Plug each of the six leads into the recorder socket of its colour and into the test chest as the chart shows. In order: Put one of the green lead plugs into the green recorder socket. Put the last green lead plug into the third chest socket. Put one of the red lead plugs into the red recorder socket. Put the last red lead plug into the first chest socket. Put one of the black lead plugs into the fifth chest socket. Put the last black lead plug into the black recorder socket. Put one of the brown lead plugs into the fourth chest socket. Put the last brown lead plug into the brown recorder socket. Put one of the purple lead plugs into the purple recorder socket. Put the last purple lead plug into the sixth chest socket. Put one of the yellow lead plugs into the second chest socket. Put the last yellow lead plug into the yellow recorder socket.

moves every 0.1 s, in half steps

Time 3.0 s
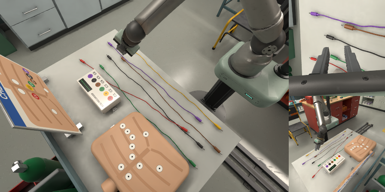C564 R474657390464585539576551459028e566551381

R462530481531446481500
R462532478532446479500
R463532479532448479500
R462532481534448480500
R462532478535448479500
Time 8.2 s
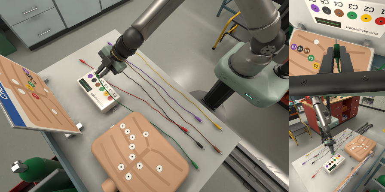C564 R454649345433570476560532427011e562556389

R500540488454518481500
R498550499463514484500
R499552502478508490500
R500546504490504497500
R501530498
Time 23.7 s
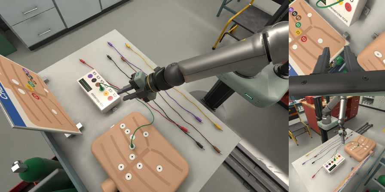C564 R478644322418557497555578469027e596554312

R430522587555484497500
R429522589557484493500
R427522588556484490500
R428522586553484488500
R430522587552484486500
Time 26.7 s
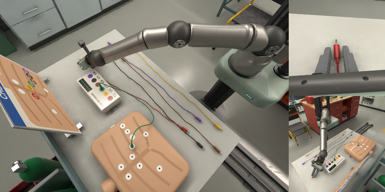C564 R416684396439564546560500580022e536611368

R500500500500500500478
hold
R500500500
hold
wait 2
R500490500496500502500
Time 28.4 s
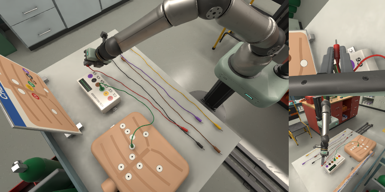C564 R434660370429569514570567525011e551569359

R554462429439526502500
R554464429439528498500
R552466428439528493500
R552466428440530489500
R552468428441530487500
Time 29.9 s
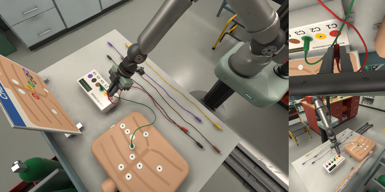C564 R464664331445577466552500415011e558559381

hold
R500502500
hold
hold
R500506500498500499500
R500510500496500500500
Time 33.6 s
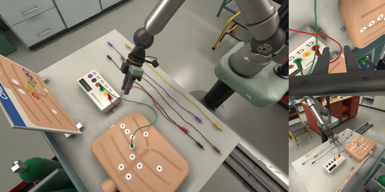C564 R485654328469576443533452419027e565558403

R588512458473512439500
R588522458482512435500
R587526460489510434500
R585526459498510435500
R586528461505510434500
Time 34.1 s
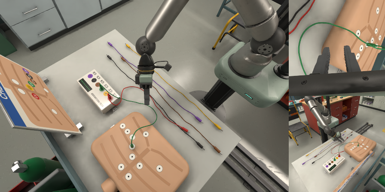C564 R509659317508574433486434426027e562560399

R584530460514508434500
R581534463522508437500
R579540462529508441500
R577542465535508446500
R571540469537506454500
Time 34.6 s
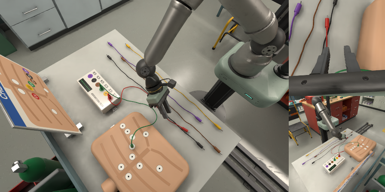C564 R532669307546571447450472418027e554564379

R561536473535504462500e480524434
R543526481525504475500
R524514490514502487500
R512506495
R501502498501500498500
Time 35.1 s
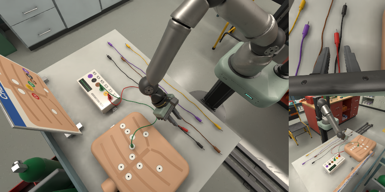C564 R542675302559570460444500417027e551568368

R500500500
R500500500
R501500498
R507504495
R519512488500500500494
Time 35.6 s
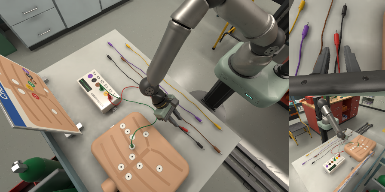C564 R543676301560570460444500417027e551568368

R530520480
R537524475
R532524479
R521522487
R511518493
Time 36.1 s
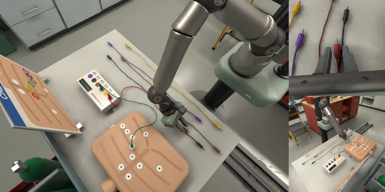C564 R551682296560569460444500417021e550570364

R506512497
hold
hold
R498500499500500500479
hold
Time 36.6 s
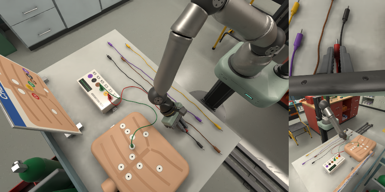C564 R551683296560569460444500417011e549571364

R500500500
hold
hold
hold
hold
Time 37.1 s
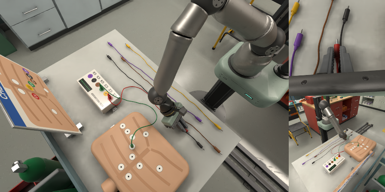C564 R552683296560569460444500417011e549571364

R500492500498500503500
R498480499493500508500
R491464495482500515500
R483452490473498524500
R469444482467496534500
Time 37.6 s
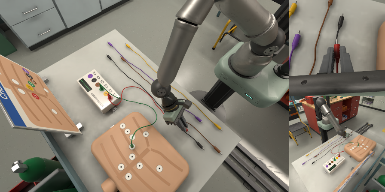C564 R549675294549571450447479418011e553565370

R456440473465496542500e521472560
R450440470468496549500e523474557
R447438468472498553500
R446438465476496558500
R446440465484494560500
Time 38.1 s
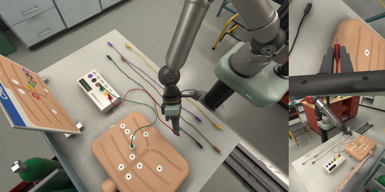C564 R534657285516572432474437427011e560557383

R443446463492496562500
R440452459498496561500
R440458457505496560500
R440462457512496560500
R444466457520496555500
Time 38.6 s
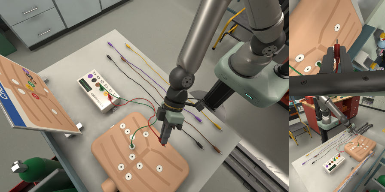C564 R518645274477572435516437424011e568548375

R447470459523496550500
R453478462523496541500
R460490468522498533500
R463498472523498529500
R465502473524498527500
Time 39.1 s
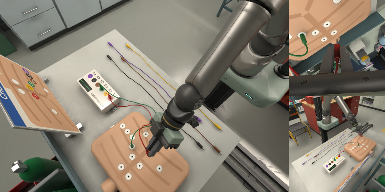C564 R506641264454572449537464415011e582542347

R468514475527498525500
R473522475528500523500
R477526476530500524500
R483540481529498521500
R491556488529498518500
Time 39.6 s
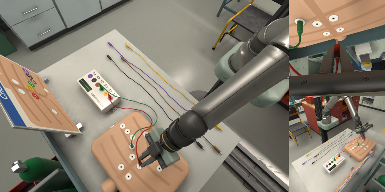C564 R500649257439572467544496410011e595550317

R498558496521500512500
R501548498
R499534502
R499520502
R502510501
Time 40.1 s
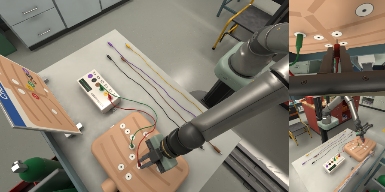C564 R500659257437572472544504410011e598558306

R502504501502500501500
R500500500
R500498500500500500500
hold
hold
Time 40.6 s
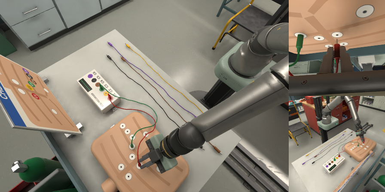C564 R500659257436572472544504410011e598559306

R500506500
R500512500497500501500
R500512500
R500512500500500500500
R501514498
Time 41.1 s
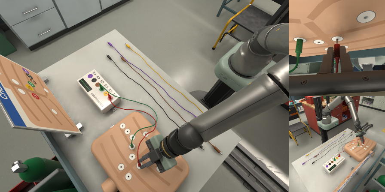C564 R499662257436571471544504410011e597560305

R501518498
R502522501501500498500
R502526501
R502528501502500497500
R501530503
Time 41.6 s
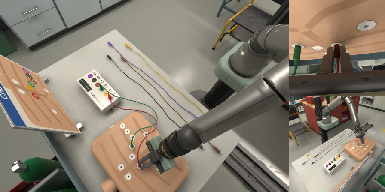C564 R500665257436571471544503410011e596562304

R501526503
hold
R501514503
R501500503504500498500
R501498503
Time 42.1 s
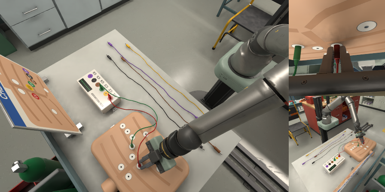C564 R500665257436571471544504410011e596562304

R501496503
hold
hold
R499496502500500500510
R499496502500500500507
hold
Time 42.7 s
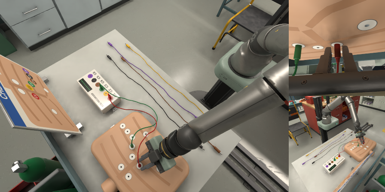C564 R499665257436571471544504410018e596562304

hold
hold
hold
R505492503
R511480504497502498500
R521464507490502494500
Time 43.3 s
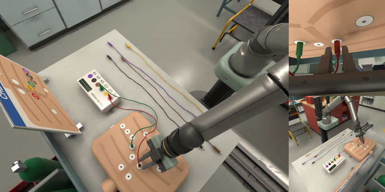C564 R501662258437571470544501410018e597560306

R527456513483504490503
R535454520471508482500
R544458520461510471505e455438617
R543466522460510468500
R542476519467508470500
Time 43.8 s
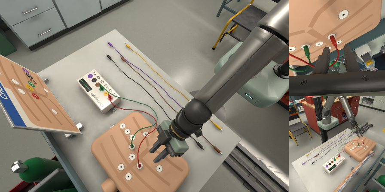C564 R512651263449572453532466412026e590544331

R540482518469508469500
R540492518470508467500e447494601
R542502519471508465500
R544510520474508460500
R548518525474510453500
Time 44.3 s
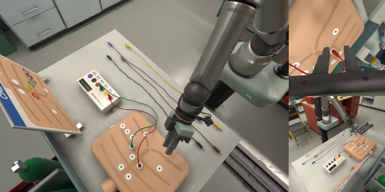C564 R524651269469572438508437423026e575543358

R553526528476512445500
R557528530481512441500
R558528528484512438500
R558530528491512435500
R558534528498512435500
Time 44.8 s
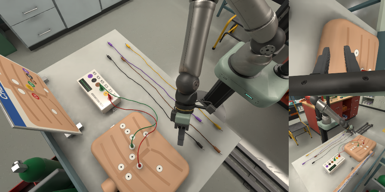C564 R540658277502571430460436434026e558560386

R554538526504512436500
R552542525510510437500
R550546526518510439500e472540500
R549546523523510444500
R544544520524510449500
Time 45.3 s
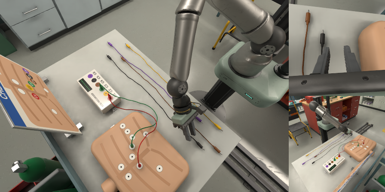C564 R554670284536570438427479434026e550572389

R538538519524508458500
R524526514517506475500
R516514509510502487500
R507506504
hold
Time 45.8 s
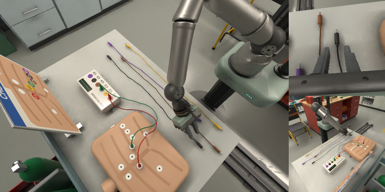C564 R559675286546569445423500436026e548574385

hold
R507506492
R514512483500500500495
R523520472
R529526466500502500495
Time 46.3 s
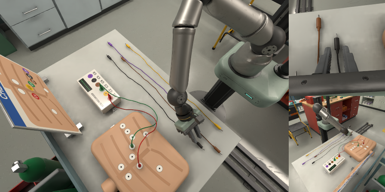C564 R563679282546569445423500436020e546576381

R526526471
R517524482
R508518491
R503510495
R501504498
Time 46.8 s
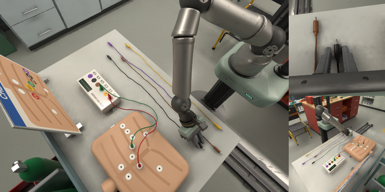C564 R566684278546569444423500436020e544580376

hold
R500502500500500500480
hold
R500500500
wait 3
R500492500498498503500
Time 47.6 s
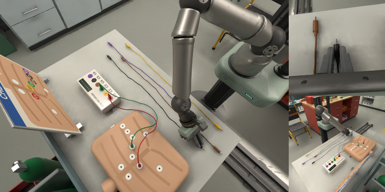C564 R566684278546569444423500436011e544581376

R497480501495498509500
R487464502488496516500
R469450506483494527500
R450442511478492538500
R432438514477490549500
